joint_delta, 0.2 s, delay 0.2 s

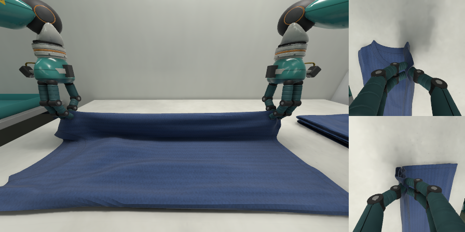R joints 82 62 -64 81 92 -95 -145, 517 -297 895, -16 0 -99, -99 -1 16, 0, tips 0 -9 145, 12 4 146, -12 4 146. L joints 85 66 -72 81 -83 90 33, 517 315 895, -15 -1 -99, 99 0 -15, 0, tips 0 10 145, 12 -6 146, -12 -5 146. Torso joints 458. Base. Head 0 25. Camera 199 0 1036, 91 0 -42, 0 -100 0

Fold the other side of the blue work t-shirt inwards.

R505444487398484500450500t500527483i500478488m500478488 L500441488398489503453500t500471482i500522487m500522487
